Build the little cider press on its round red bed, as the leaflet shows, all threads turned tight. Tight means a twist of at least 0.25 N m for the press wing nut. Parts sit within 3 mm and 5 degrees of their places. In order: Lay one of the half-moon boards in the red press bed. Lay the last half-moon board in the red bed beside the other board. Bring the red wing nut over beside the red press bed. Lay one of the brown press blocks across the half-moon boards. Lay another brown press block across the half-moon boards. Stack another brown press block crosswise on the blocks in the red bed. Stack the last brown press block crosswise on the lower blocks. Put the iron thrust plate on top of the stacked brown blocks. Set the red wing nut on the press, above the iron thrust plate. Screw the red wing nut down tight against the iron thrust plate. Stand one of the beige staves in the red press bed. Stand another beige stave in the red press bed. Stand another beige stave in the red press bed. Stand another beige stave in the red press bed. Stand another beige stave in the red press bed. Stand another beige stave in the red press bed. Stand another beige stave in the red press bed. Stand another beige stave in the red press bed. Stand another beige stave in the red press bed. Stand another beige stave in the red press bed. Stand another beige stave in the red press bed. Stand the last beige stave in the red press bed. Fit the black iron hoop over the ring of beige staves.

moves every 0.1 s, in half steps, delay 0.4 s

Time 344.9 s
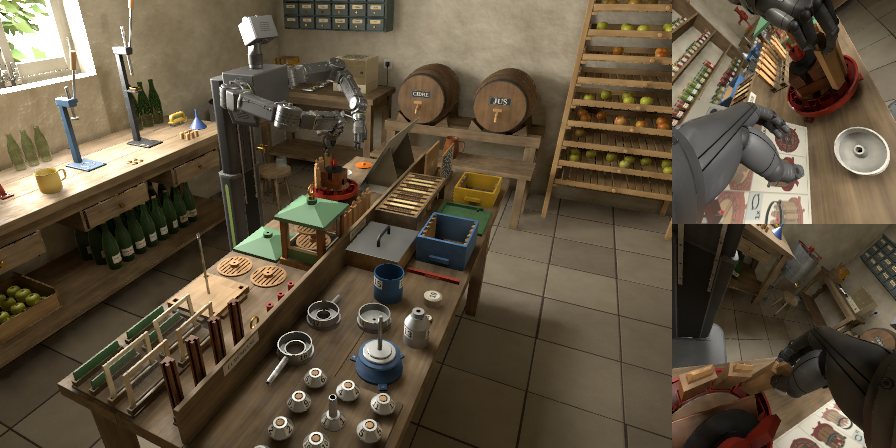C529 R492682756500600500469500595011t513527604i519551605m506550605r491535547l482536543e455619680 L527683786500600500498500600047t512491605i520432605m505431606r492466556l482467550e501608870

R497518497
R499522499
R497524500
R497522500
R497518500
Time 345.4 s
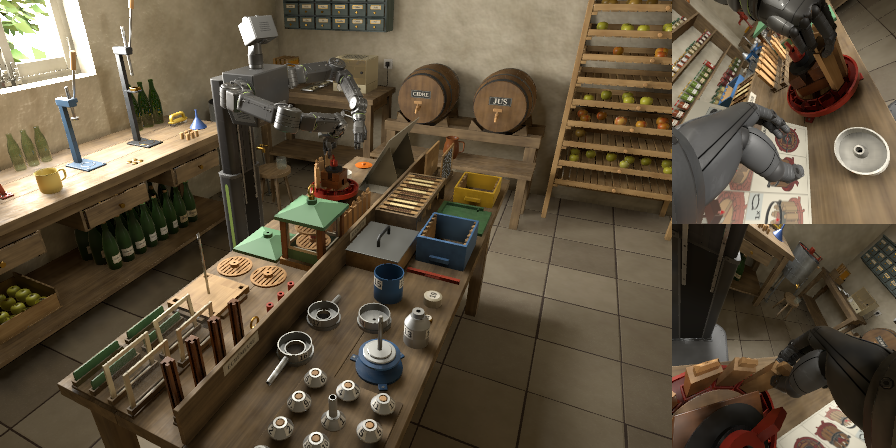C529 R492684754499600500468500595011t513527604i519551605m506550605r491535547l482536543e455620681 L527683786500600500498500600047t512491605i520432605m505431606r492466556l482467550e501608870

hold
hold
hold
hold
hold
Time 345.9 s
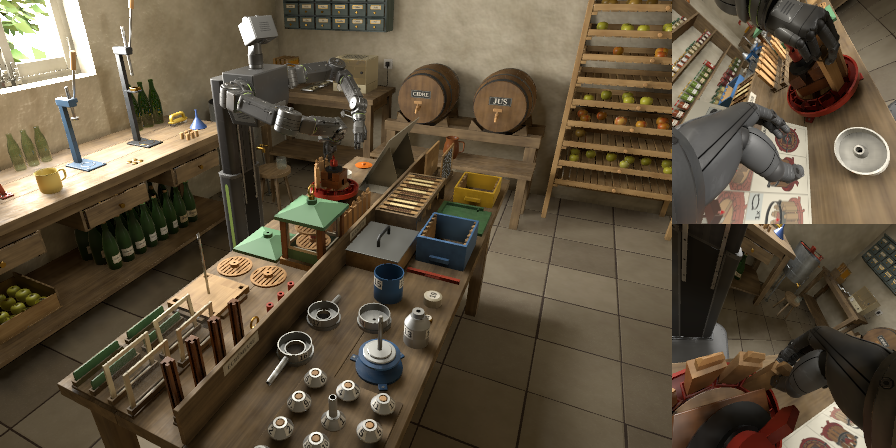C529 R492689754499600500468500595011t513527604i519551605m506550605r491535547l482536543e455623681 L527683786500600500498500600047t512491605i520432605m505431606r492466556l482467550e501608870

Rt501514495i500493498m499493497r500501500
Rt500505499i500498499m500498499
Rt500499500i500501500m500501500r500499500
Rt500499500i499501500m500501500r500499500
R497492500t500498500i499502500m500502500
R496482498t500498500i500503500m500502500
R494464497500502500500t500495500i500505500m500506500r500500501l500499501
R489450491500508497500t500498500i501503500m500503500r500500503e491464478
R480444469500522494500t500496500i500505500m500505500r500499503l500499503e468452451
R470446444502540490500r500499505l501498505
